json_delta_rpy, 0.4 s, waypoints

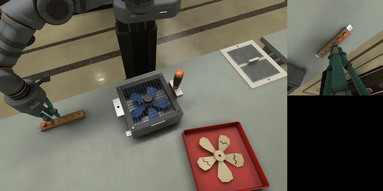R 481 -423 70, 0 0 -100, 20 -98 0, 20. Base. Camera 807 -63 687, -50 4 -86, 15 99 -4

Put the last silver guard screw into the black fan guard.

{"arm": {"position": {"x": 1.9, "y": 1.0, "z": -38.6}, "rotation": {"roll": 0.2, "pitch": 0.1, "yaw": 0.0}}}
